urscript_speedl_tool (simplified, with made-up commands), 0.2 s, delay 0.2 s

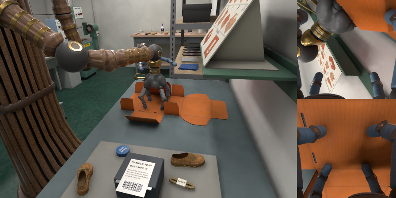R 23 479 933, 1 100 0, 87 0 49, 113, tips 0 -66 178, 66 0 178, 0 67 179, -65 0 179. L 49 305 1057, 33 19 -92, -6 98 18, 190, tips 0 105 179, 105 0 179, 0 -105 179, -105 0 179. Base. Camera 500, -2 44 90, 100 4 0

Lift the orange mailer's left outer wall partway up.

right: speedl(in_tool([0.002, 0.002, 0.001, 0.00, 0.00, 0.00]), a=5)
right: rq_move(106)
right: set_thumb([0.000, 0.000, 0.000])
right: set_index([0.000, 0.000, 0.000])
right: set_middle([0.000, 0.000, 0.000])
right: set_ring([0.000, 0.000, 0.000])
left: speedl(in_tool([-0.120, 0.076, -0.159, 0.00, 0.00, 0.00]), a=5)
left: rq_move(11)
left: set_thumb([0.000, 0.000, 0.000])
left: set_index([0.000, 0.000, 0.000])
left: set_middle([0.000, 0.000, 0.000])
left: set_ring([0.000, 0.000, 0.000])
set_base([0.000, 0.000, 0.00])
